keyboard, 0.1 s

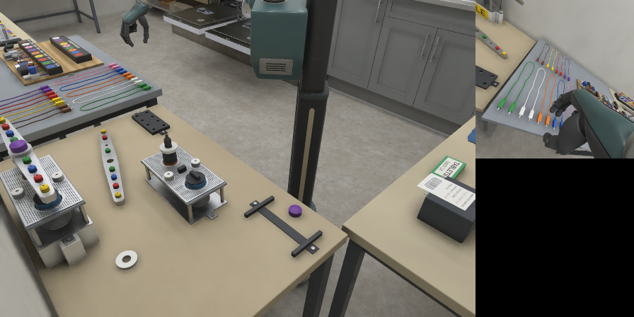R -393 459 1368, 1 100 0, -88 1 -48, 40, tips 15 19 124, 24 74 126, 6 74 125, -9 40 65, -21 39 59. Base. Camera 1458, -1 60 80, 100 1 0

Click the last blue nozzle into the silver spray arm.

B 0 0 -3.3
